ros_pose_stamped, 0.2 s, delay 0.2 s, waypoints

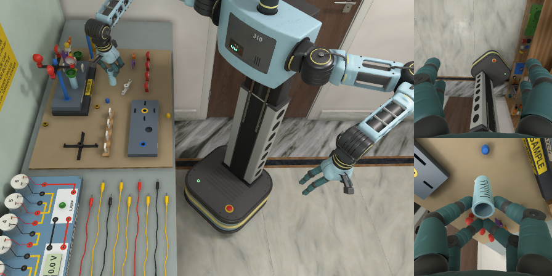R 373 -446 160, -20 -5 -98, 21 -98 1, 22, tips 19 -19 131, 19 20 131, -19 6 130, -19 -6 130. L 251 469 239, 0 0 -100, 77 -64 0, 112, tips 19 66 131, 19 -66 131, -19 -66 131, -19 66 131. Base. Camera 941 525 1139, -48 -38 -79, -70 71 8
right_pose: {position: {x: 0.3735, y: -0.4460, z: 0.1602}, orientation: {x: 0.989, y: 0.105, z: -0.104, w: 0.017}}
right_gripper: {position: 0.0223}
right_thumb: {thumb_x: 0.0186, thumb_y: -0.0188, thumb_z: 0.1308}
right_index: {index_x: 0.0186, index_y: 0.0197, index_z: 0.1311}
right_middle: {middle_x: -0.0186, middle_y: 0.0057, middle_z: 0.1302}
right_ring: {ring_x: -0.0186, ring_y: -0.0057, ring_z: 0.1302}
left_pose: {position: {x: 0.2512, y: 0.4691, z: 0.2392}, orientation: {x: 0.907, y: 0.422, z: -0.001, w: 0.002}}
left_gripper: {position: 0.1117}
left_thumb: {thumb_x: 0.0186, thumb_y: 0.0661, thumb_z: 0.1310}
left_index: {index_x: 0.0186, index_y: -0.0661, index_z: 0.1310}
left_middle: {middle_x: -0.0186, middle_y: -0.0661, middle_z: 0.1310}
left_ring: {ring_x: -0.0186, ring_y: 0.0661, ring_z: 0.1310}
base: {forward: 0.0000, left: 0.0000, turn_left: 0.000}

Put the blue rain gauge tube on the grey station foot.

right_pose: {position: {x: 0.3654, y: -0.3376, z: 0.1520}, orientation: {x: 0.966, y: 0.239, z: -0.101, w: 0.026}}
right_gripper: {position: 0.0078}
right_thumb: {thumb_x: 0.0186, thumb_y: -0.0107, thumb_z: 0.1283}
right_index: {index_x: 0.0186, index_y: 0.0056, index_z: 0.1262}
right_middle: {middle_x: -0.0186, middle_y: -0.0054, middle_z: 0.1248}
right_ring: {ring_x: -0.0186, ring_y: 0.0054, ring_z: 0.1248}
left_pose: {position: {x: 0.2512, y: 0.4686, z: 0.2393}, orientation: {x: 0.908, y: 0.419, z: 0.001, w: 0.001}}
base: {forward: 0.0002, left: 0.0000, turn_left: 0.000}
